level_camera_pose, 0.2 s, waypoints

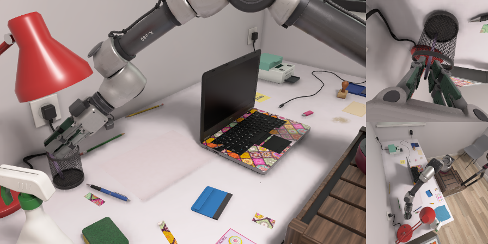R -320 453 690, -73 61 -30, 41 4 -91, 19. Camera 1315, 0 48 88, 100 -1 0
R420613423427561470541504409019

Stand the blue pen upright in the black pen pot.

R420613423427561470540504409019
